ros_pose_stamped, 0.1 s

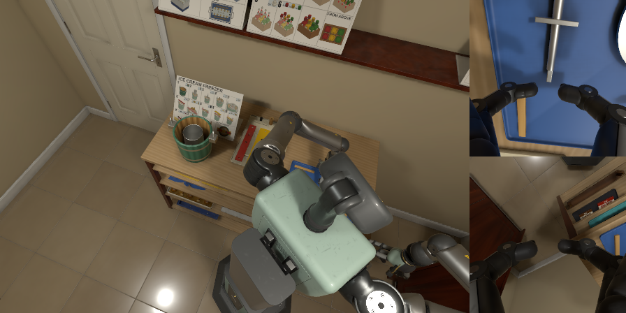R 376 -265 221, -1 0 -100, -9 100 0, 22, tips 0 -20 128, 23 103 129, 0 19 130, -23 102 130. L 548 211 38, 4 3 -100, -80 -59 -5, 21, tips 0 21 129, 23 -103 129, 0 -18 131, -23 -103 129. Base. Camera -261 -50 1327, 32 42 -85, 82 -57 3
right_pose: {position: {x: 0.3756, y: -0.2650, z: 0.2206}, orientation: {x: 0.046, y: -0.999, z: 0.000, w: 0.003}}
right_gripper: {position: 0.0216}
right_thumb: {thumb_x: 0.0000, thumb_y: -0.0205, thumb_z: 0.1285}
right_index: {index_x: 0.0230, index_y: 0.1028, index_z: 0.1290}
right_middle: {middle_x: 0.0000, middle_y: 0.0188, middle_z: 0.1305}
right_ring: {ring_x: -0.0230, ring_y: 0.1017, ring_z: 0.1301}
left_pose: {position: {x: 0.5481, y: 0.2114, z: 0.0379}, orientation: {x: -0.892, y: 0.451, z: -0.009, w: 0.022}}
left_gripper: {position: 0.0213}
left_thumb: {thumb_x: 0.0000, thumb_y: 0.0206, thumb_z: 0.1289}
left_index: {index_x: 0.0230, index_y: -0.1033, index_z: 0.1286}
left_middle: {middle_x: 0.0000, middle_y: -0.0185, middle_z: 0.1306}
left_ring: {ring_x: -0.0230, ring_y: -0.1033, ring_z: 0.1286}
base: {forward: 0.0000, left: 0.0000, turn_left: 0.000}

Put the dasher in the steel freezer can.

right_pose: {position: {x: 0.3755, y: -0.2649, z: 0.2207}, orientation: {x: 0.046, y: -0.999, z: 0.000, w: 0.003}}
right_gripper: {position: 0.0214}
right_thumb: {thumb_x: 0.0000, thumb_y: -0.0207, thumb_z: 0.1283}
right_index: {index_x: 0.0230, index_y: 0.1025, index_z: 0.1293}
right_middle: {middle_x: 0.0000, middle_y: 0.0189, middle_z: 0.1304}
right_ring: {ring_x: -0.0230, ring_y: 0.1022, ring_z: 0.1288}
left_pose: {position: {x: 0.5483, y: 0.2105, z: 0.0360}, orientation: {x: -0.890, y: 0.454, z: -0.013, w: 0.021}}
left_gripper: {position: 0.0214}
left_thumb: {thumb_x: 0.0000, thumb_y: 0.0205, thumb_z: 0.1291}
left_index: {index_x: 0.0230, index_y: -0.1032, index_z: 0.1287}
left_middle: {middle_x: 0.0000, middle_y: -0.0184, middle_z: 0.1307}
left_ring: {ring_x: -0.0230, ring_y: -0.1032, ring_z: 0.1287}
base: {forward: -0.0001, left: 0.0002, turn_left: 0.000}
